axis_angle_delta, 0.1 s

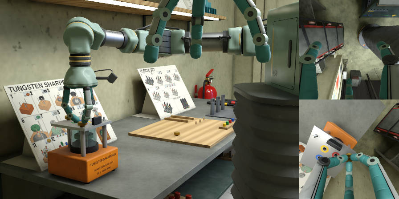R 622 -116 188, 0 0 -100, 42 91 0, 11, tips 0 -12 144, 12 5 145, -12 7 145. L 345 359 386, 0 0 -100, 0 -100 0, 142, tips 0 82 147, 71 -41 147, -71 -41 147. Base. Camera 411 849 397, 2 -99 -16, -100 -2 0

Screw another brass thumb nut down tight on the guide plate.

right position: 0.0 0.1 -0.3; rotation: 0.00 0.00 -1.00 37.0; gripper: 0.0; thumb: 0.0 0.8 -0.4; index: -1.3 -0.5 -0.7; middle: 1.2 -0.6 -0.7
left position: 0.0 0.0 0.0; rotation: -0.09 -0.99 -0.07 0.1
base: 0.0 0.0 0.0
